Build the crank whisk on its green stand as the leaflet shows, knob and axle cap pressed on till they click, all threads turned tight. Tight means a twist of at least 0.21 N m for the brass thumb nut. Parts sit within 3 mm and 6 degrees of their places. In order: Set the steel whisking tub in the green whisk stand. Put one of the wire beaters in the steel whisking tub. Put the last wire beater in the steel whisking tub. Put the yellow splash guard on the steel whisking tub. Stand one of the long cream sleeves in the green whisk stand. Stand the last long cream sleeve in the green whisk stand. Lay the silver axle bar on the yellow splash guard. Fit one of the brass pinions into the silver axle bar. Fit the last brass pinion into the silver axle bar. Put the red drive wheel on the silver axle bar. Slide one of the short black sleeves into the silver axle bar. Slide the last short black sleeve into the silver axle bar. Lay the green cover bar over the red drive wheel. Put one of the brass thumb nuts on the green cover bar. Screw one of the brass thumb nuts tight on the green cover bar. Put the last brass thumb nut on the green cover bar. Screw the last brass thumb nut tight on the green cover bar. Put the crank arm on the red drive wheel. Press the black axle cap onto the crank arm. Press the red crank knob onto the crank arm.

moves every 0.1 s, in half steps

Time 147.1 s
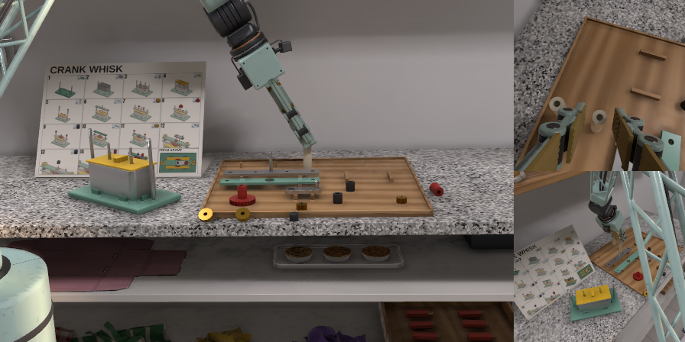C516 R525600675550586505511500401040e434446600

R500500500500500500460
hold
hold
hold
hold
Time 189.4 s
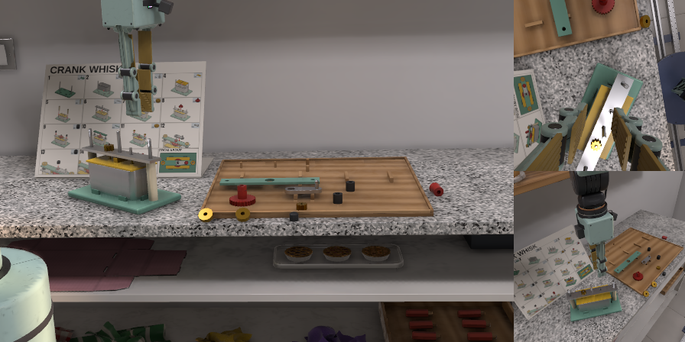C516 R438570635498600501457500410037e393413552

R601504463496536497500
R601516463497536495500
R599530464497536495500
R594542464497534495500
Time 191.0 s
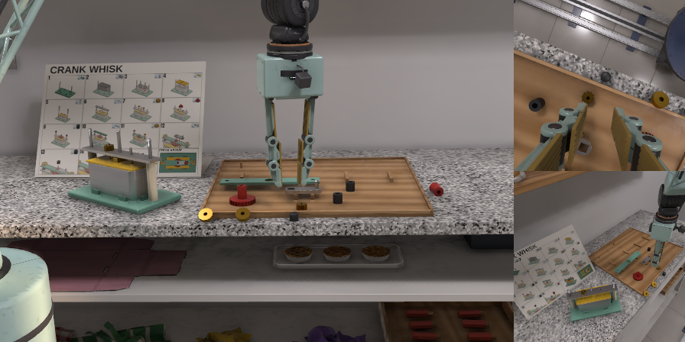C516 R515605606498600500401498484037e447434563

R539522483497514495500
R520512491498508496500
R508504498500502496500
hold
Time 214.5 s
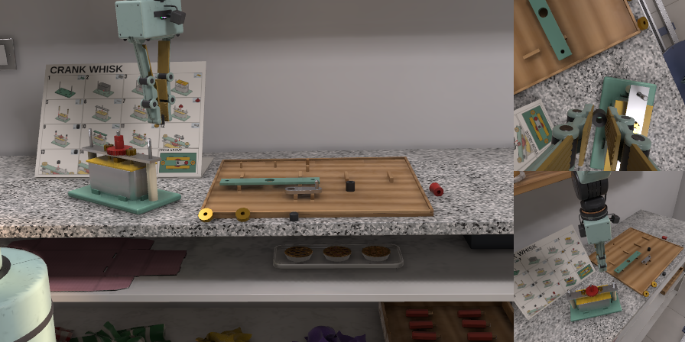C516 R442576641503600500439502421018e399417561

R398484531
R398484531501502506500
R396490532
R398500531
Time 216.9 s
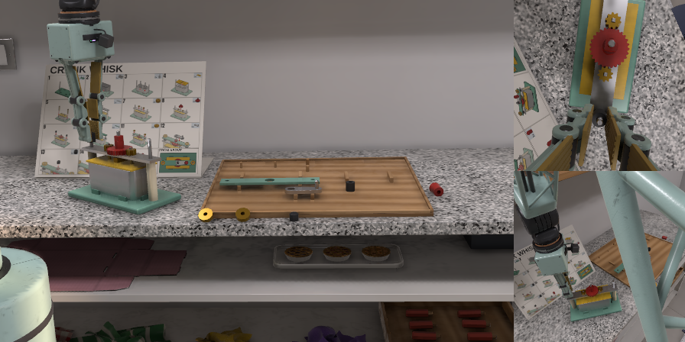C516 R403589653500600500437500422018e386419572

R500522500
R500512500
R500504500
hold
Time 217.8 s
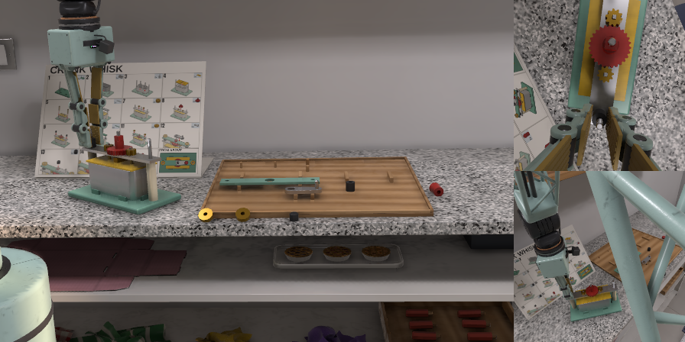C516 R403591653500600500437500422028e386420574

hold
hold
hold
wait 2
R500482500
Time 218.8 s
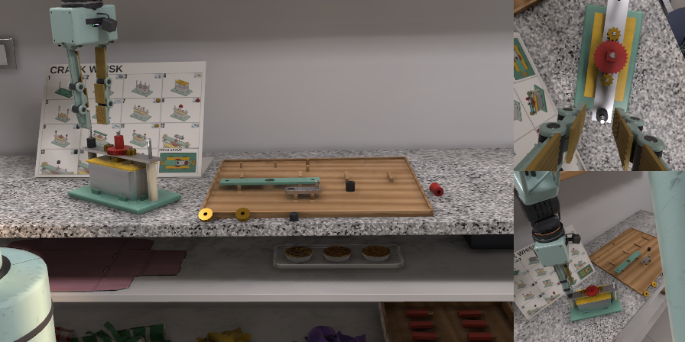C516 R407578652500600501438501422040e385417566

R579446491498498501500
R596464488
R601480485
R604502486499498498500
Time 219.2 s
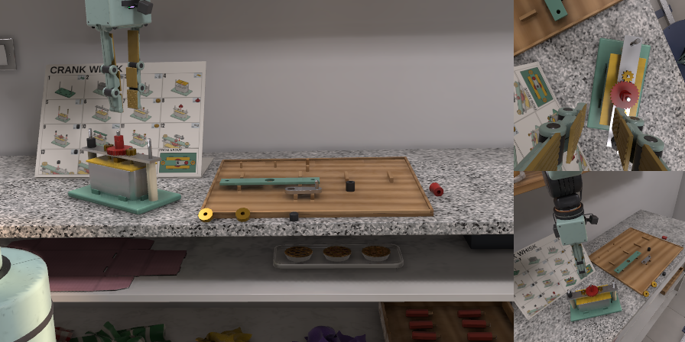C516 R427571649498600501438499421040e391416561

R604516486
R606522485
R606524485
R604526486499498494500
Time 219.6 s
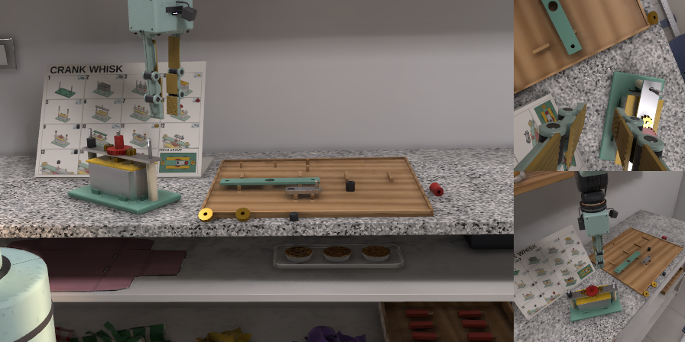C516 R447574647497600501439499421040e402418565

R604524486
R603524484
R604524486
R604526486500498496500
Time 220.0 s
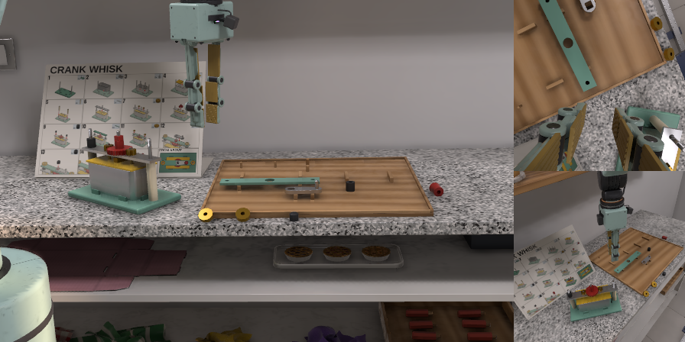C516 R472580644498600500440499420040e414423569

R606524485
R604526486
R602528487499498494500
R602532487
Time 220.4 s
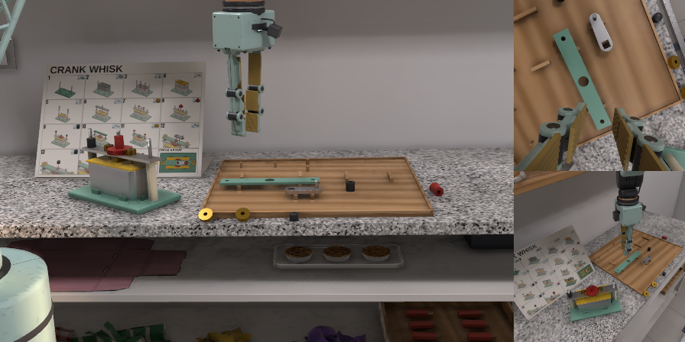C516 R494585641498600500441499419040e428429573

R603534484
R601538485500498496500
R600540486
R600542486
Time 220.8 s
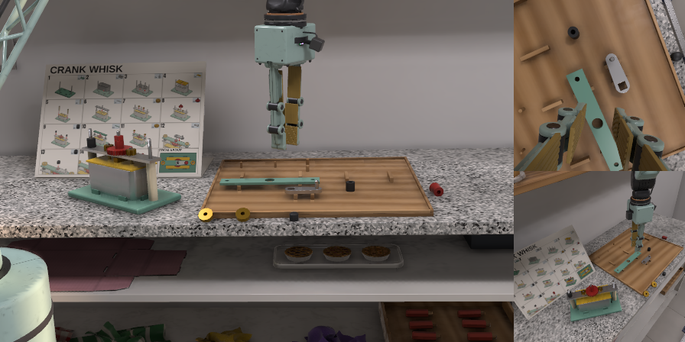C516 R516593638498600500442499418040e443437576

R599544485
R598548487500498496500
R596548488
R589546488
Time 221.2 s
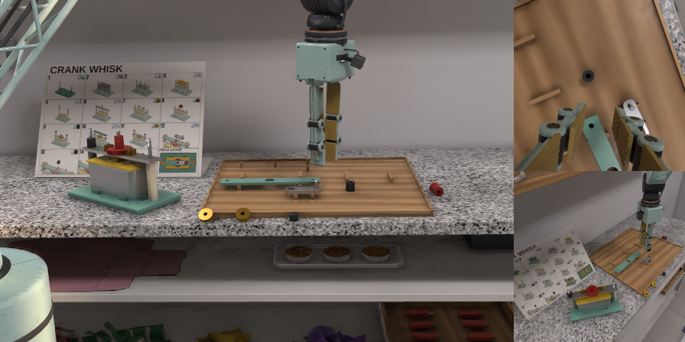C516 R536602635498600499443498418040e459448579

R577540487502498495500
R561532491
R542522493
R521512497
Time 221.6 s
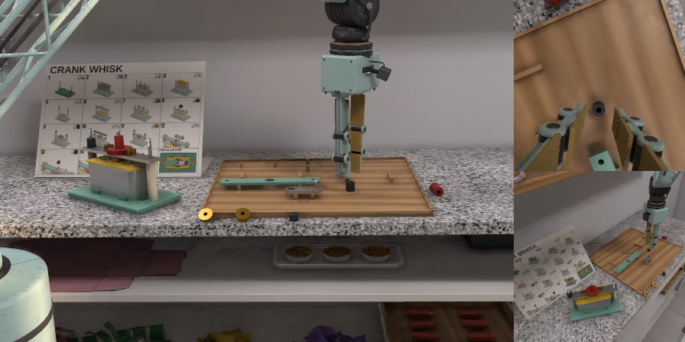C516 R548608634498600500444499417040e469455580

hold
hold
hold
R500516500
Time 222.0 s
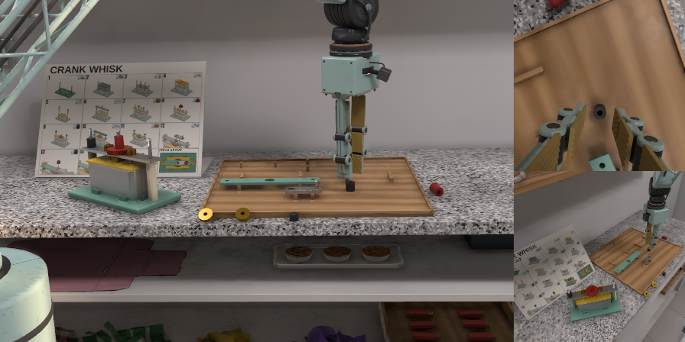C516 R548608634500600500444500417040e468455580

R500532500
R500540500
R497532499
R500518500
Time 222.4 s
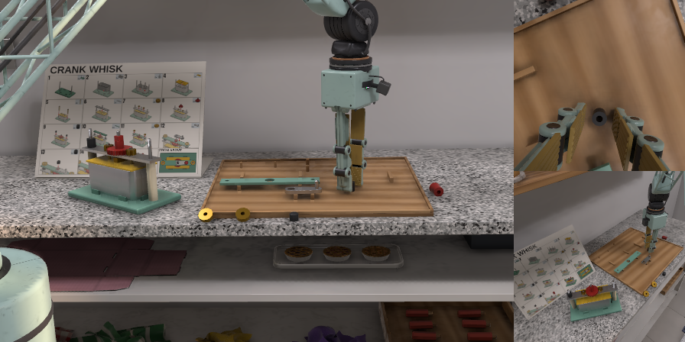C516 R548616634500600500444500417040e471458581

R500506500
hold
hold
R500500500500500500460
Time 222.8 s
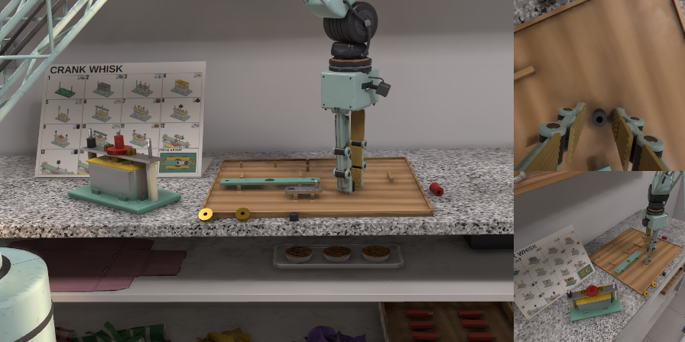C516 R548616634500600500444500417040e471458581

hold
hold
hold
hold
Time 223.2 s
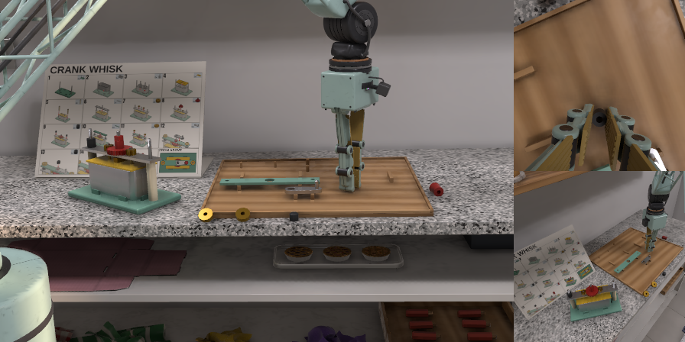C516 R548616634500600500444500417018e471458581

hold
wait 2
R493484499
R481466499
R456452495
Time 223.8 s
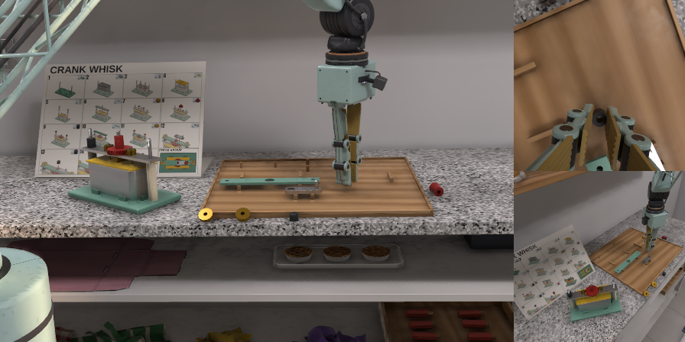C516 R545611633500600500444501417018e469456580

R434450493500502500500
R418444492
R414440493498502501500
R411440492497502504500
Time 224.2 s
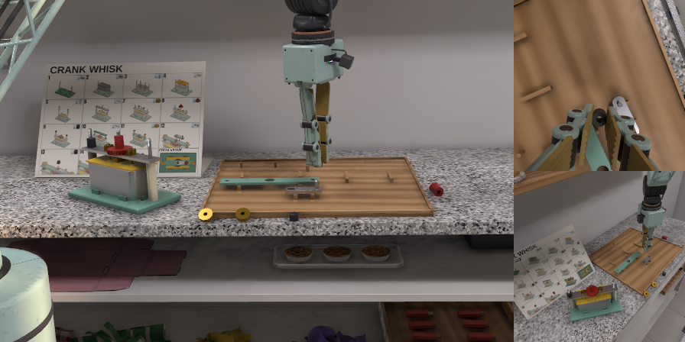C516 R527599632503600501442502418018e454443575

R413442491497502506500
R411442492497502506500
R410444490
R407448489498502505500
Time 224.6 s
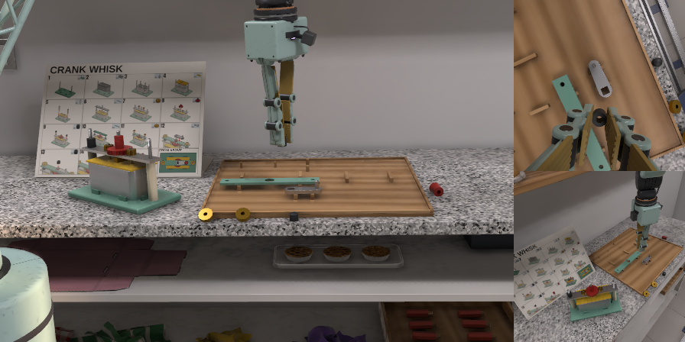C516 R508587629502600500441502419018e437431569

R406456490
R402462492498502505500
R399466491
R398474490497502504500
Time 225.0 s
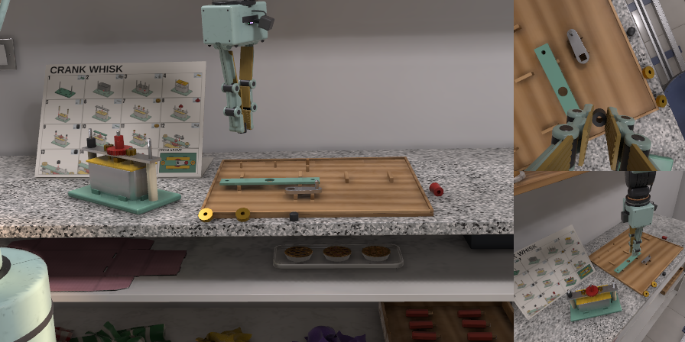C516 R487579627502600500440502420018e421422562

R397482491
R397490491498502505500
R394494490
R394498490500502504500
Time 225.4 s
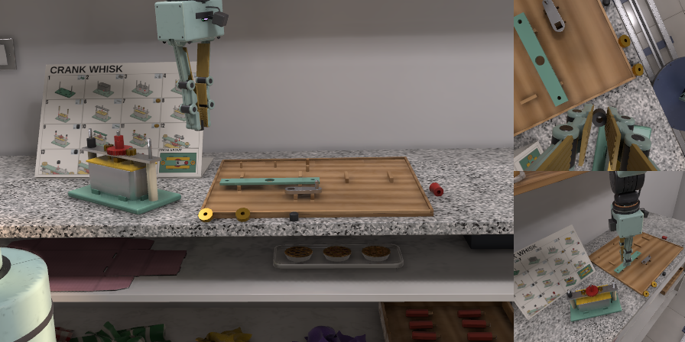C516 R464577625502600500439501421018e407417555

R395500491500502504500
R402500492
R414500493499502507500
R437504493
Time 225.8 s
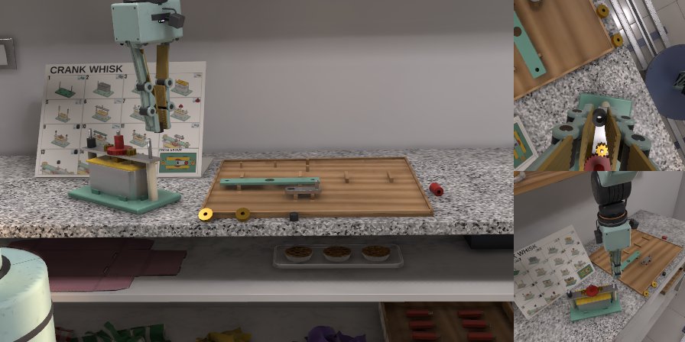C516 R444577622503600500438501422018e396413550

R461506496
R481506499
hold
hold
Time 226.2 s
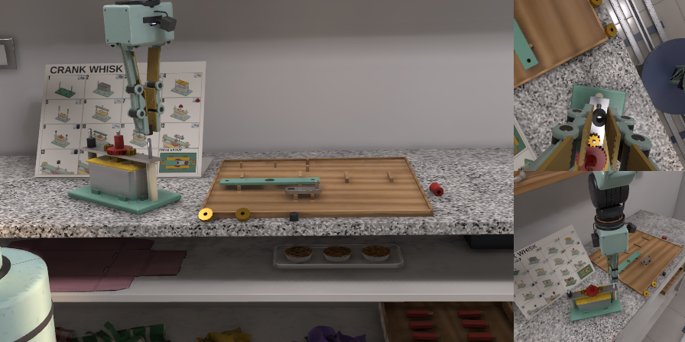C516 R440578622500600500438500422018e395413549

hold
R501506502
R501514502
R500516500
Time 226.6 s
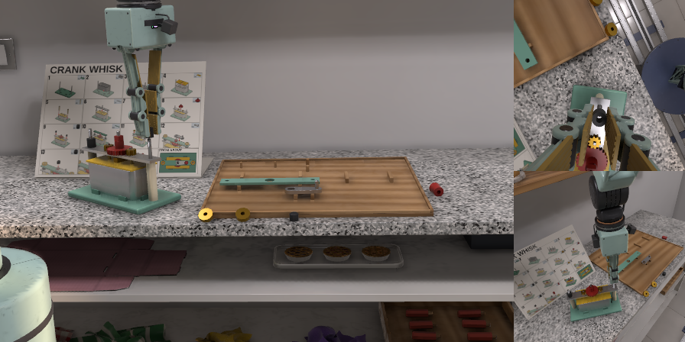C516 R441580622500600499438499422018e396413550

R499512498
R500506500502500499500
hold
hold
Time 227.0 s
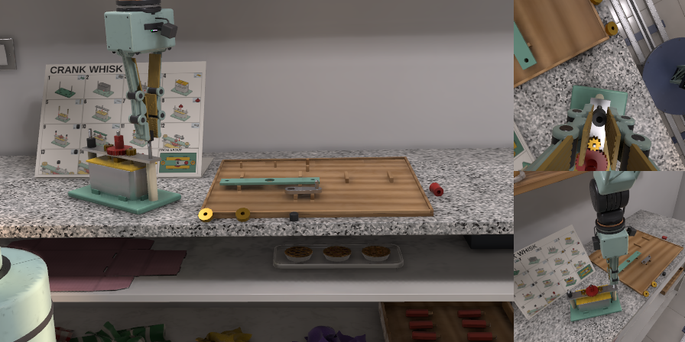C516 R441581622500600500438500422018e396414551

R500512500
R500528500
R500536500
R500536500
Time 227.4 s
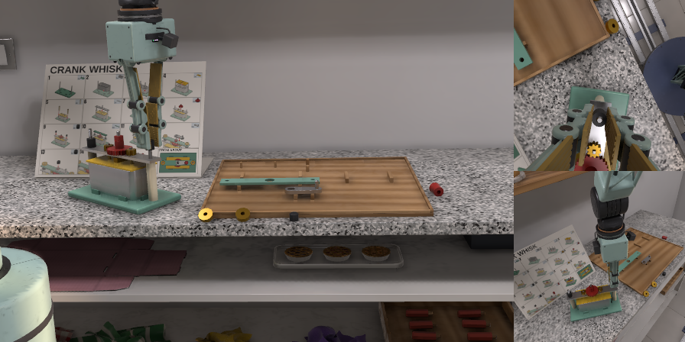C516 R441587622500600500438500422018e398415555

R498530501
R500522500
R499510498
hold
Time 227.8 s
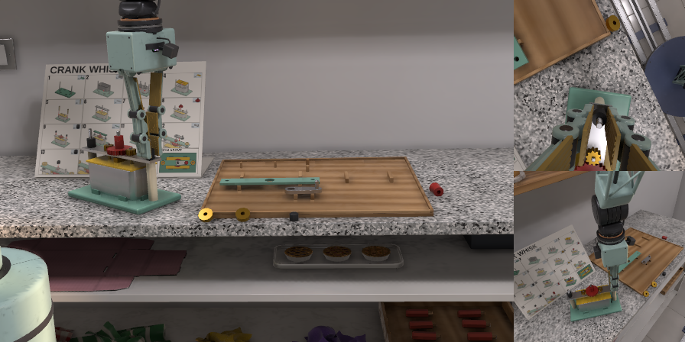C516 R441591622500600500438500422018e400416558

hold
hold
R500500500500500500535
hold
hold
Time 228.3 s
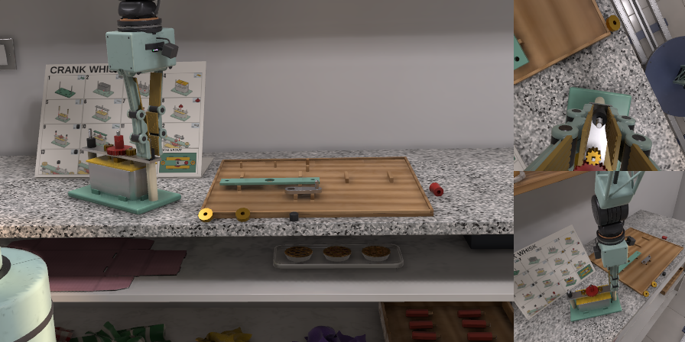C516 R441591622500600500438500422020e400416558

hold
hold
hold
hold
hold
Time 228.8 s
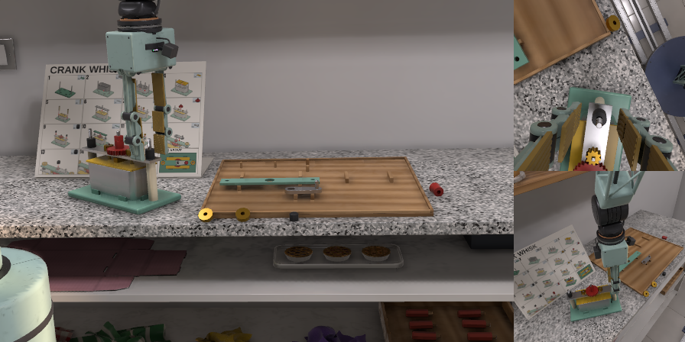C516 R441591622500600500438500422054e400416558

R500482500
R504462498
R514448483500496500500
R531454474500490500500
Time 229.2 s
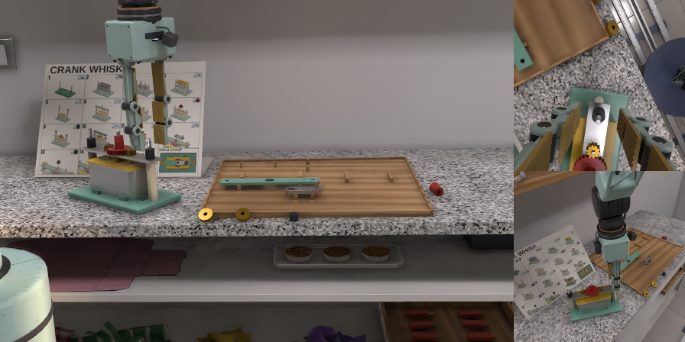C516 R442584621500600501438501421054e397414552

R557484480498482501500
R581518499498476501500
R594540521497476499500
R592544534499476498500
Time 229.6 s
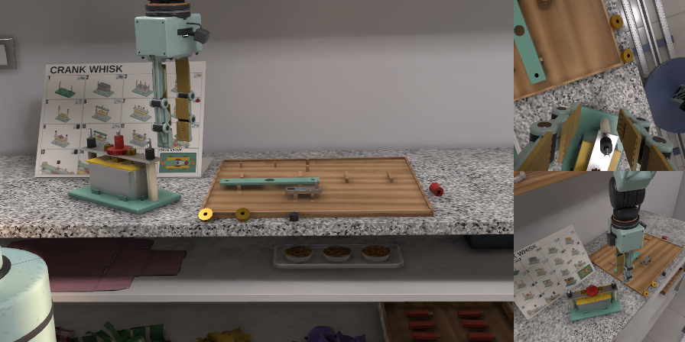C516 R455584619499600501450500414054e406416555

R590548547498476496500
R590548547500476496500
R589546545502476495500
R590546544502476495500
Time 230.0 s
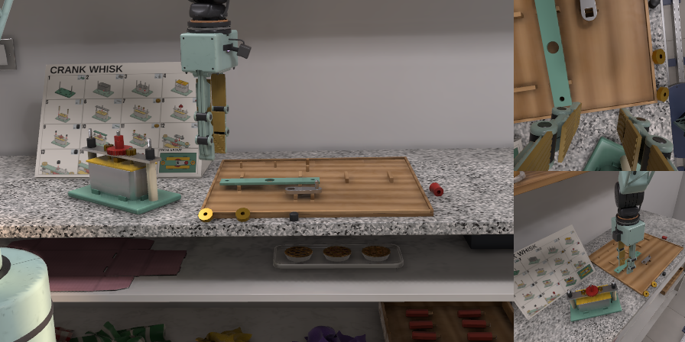C516 R476595630498600499468499405054e423425569

R590546547502476495500
R589546545502476495500
R583544543503478496500
R574540539504480495500
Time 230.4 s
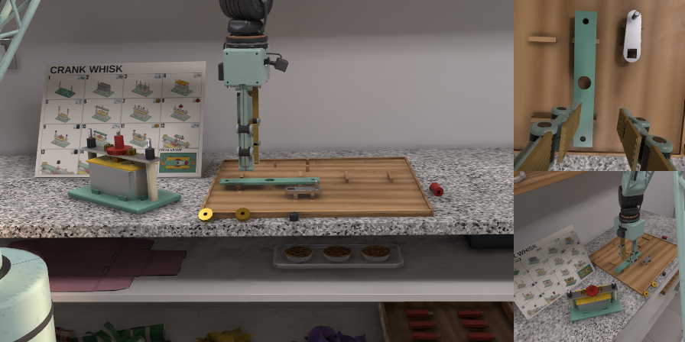C516 R495604639498600499485498401054e438436581

R557532528503486494500
R538520520503490494500
R520510512
hold
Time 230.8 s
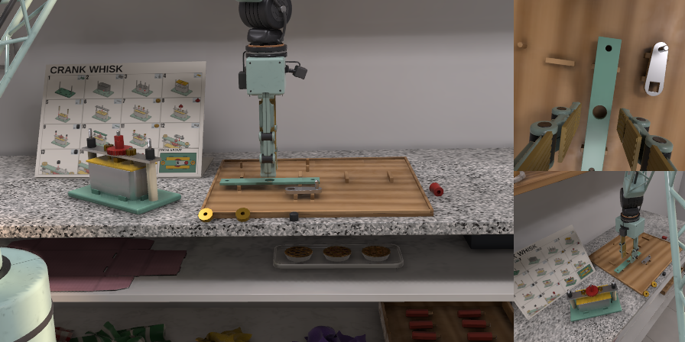C516 R504609644499600500493499400054e444442585

hold
hold
R500514500500500500500
R500524500
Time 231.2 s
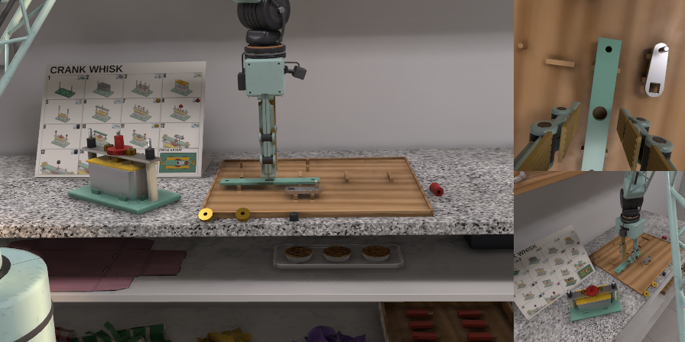C516 R504609644500600500493500400054e444442585

R500528500
R499522498
R500512500
hold
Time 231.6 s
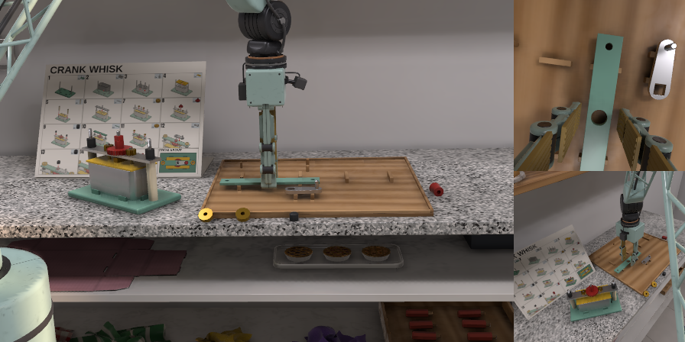C516 R504615644500600500493500400054e446444587

hold
hold
R500502500500500500460
R500500500500500500460
R500500500500500500460
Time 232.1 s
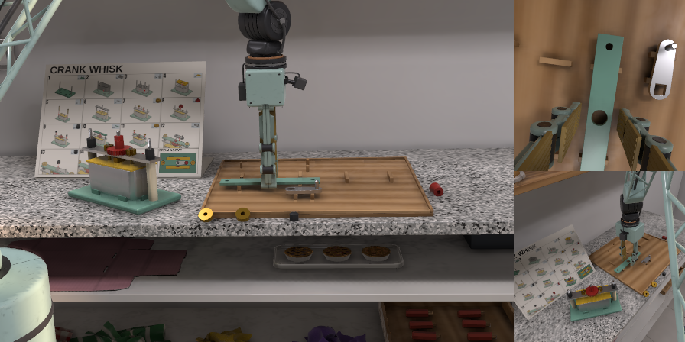C516 R504614644500600500493500400054e446444587

hold
R500500500500500500460
R500500500500500500466
hold
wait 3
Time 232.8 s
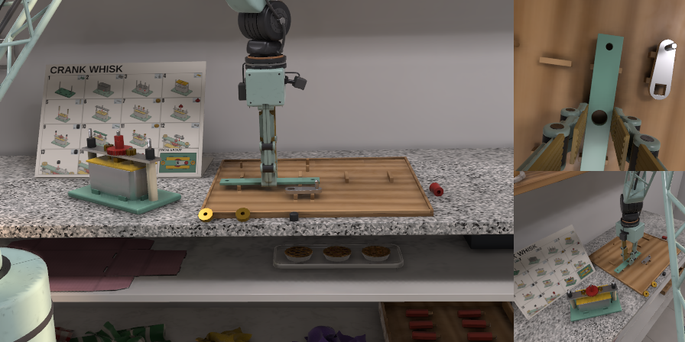C516 R504614644500600500493500400033e446444587

R493484499500502500500
R481468499500504500500
R454456495500508500500
R431456495500514500500
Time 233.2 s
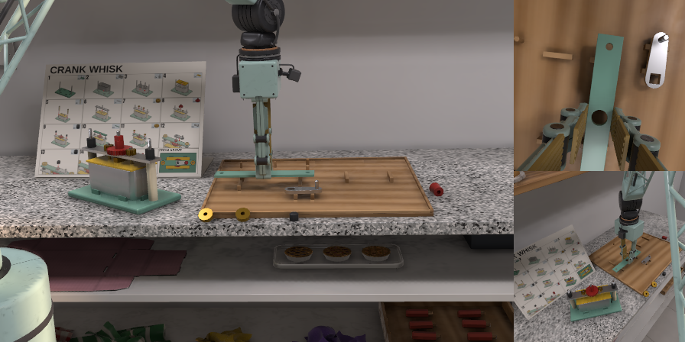C516 R499609644500600501490501401033e441440584

R415454494498518501500
R409450493499518503500
R409450493497518504500
R408448491497520504500
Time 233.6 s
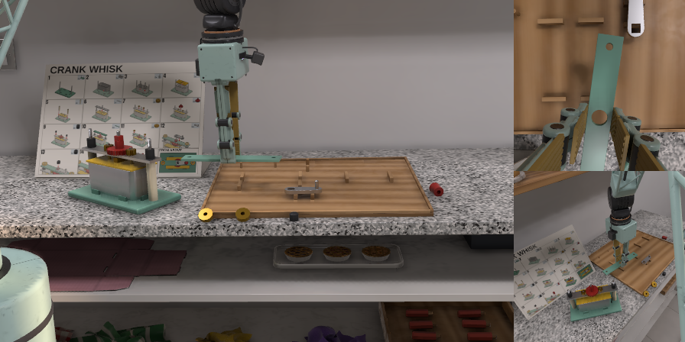C516 R480598642502600501476502403033e425430578

R408450494498520505500
R408450494498520505500
R408450494498520505500
R408450494498518505500
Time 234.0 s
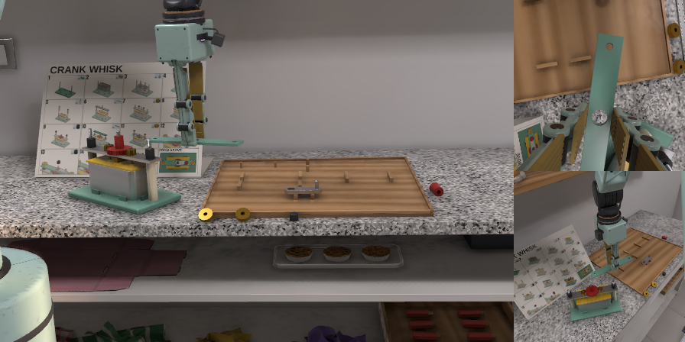C516 R460588640502600500461501408033e410422569

R409450493500518504500
R409450495498520505500
R407452492498520505500
R408458494498518505500
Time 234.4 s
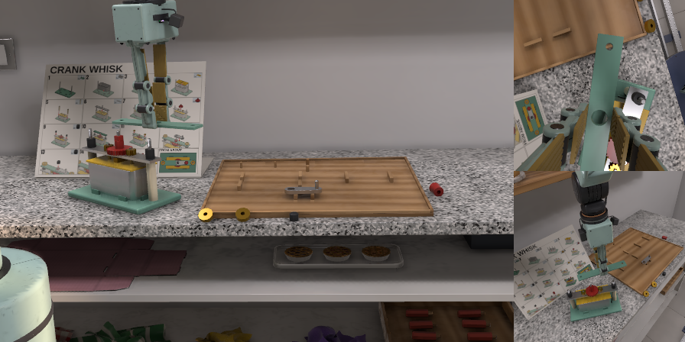C516 R440577639503600500448502415033e396416559

R412482494498518505500
R422508495498516505500
R444520499500512504500
R465520499500508504500
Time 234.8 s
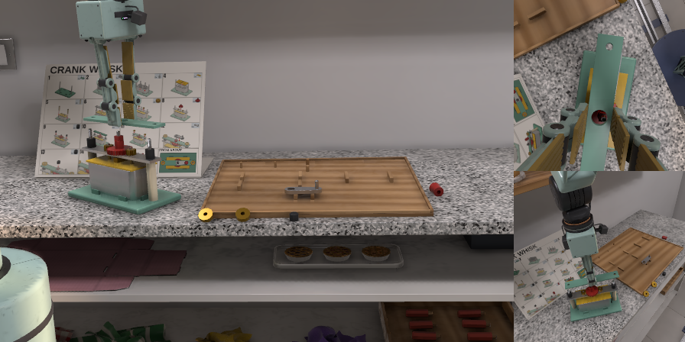C516 R424576637503600500439501421033e389414555

R484512500
hold
R502500499
hold
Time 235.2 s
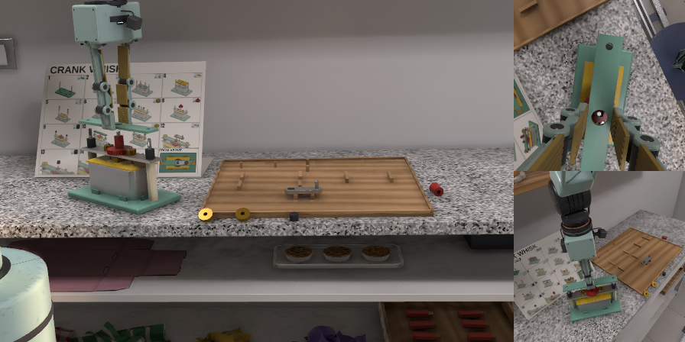C516 R422578637500600500437500422033e390414556

hold
hold
R500510500
R500522500
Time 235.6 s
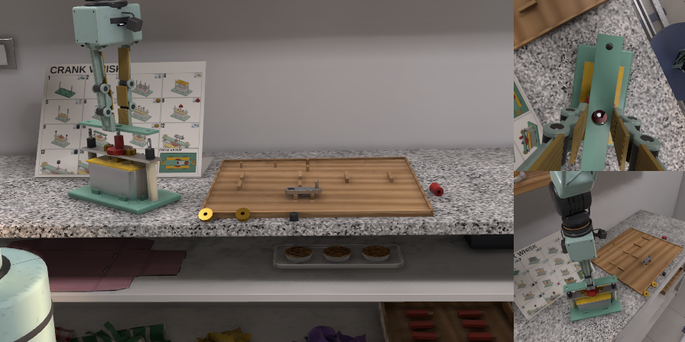C516 R422580637501600500437500422033e390414557

R500522500
R500514500
hold
hold
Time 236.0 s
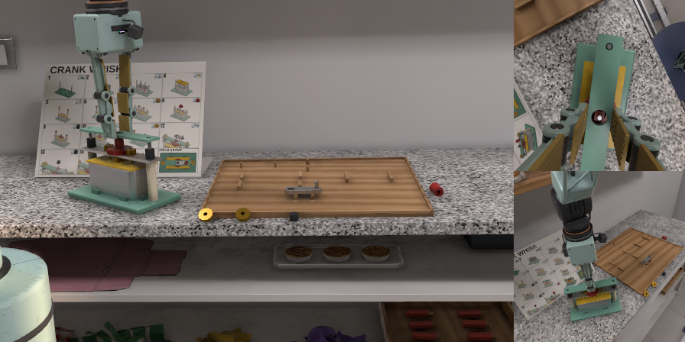C516 R422583637500600500437500422033e391415559

hold
hold
R500512500
R500522500
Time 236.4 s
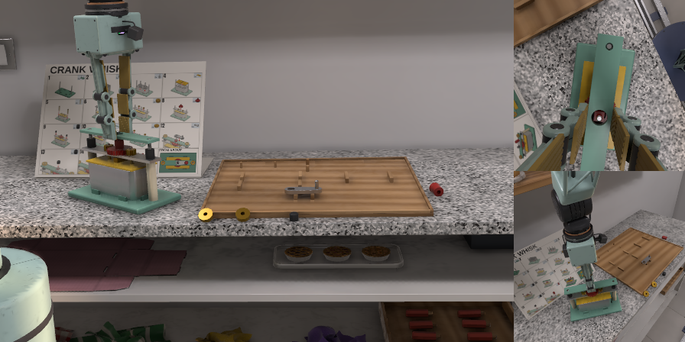C516 R422584637501600500437500422033e391415560

R500524500
R499518498
R500510500
hold
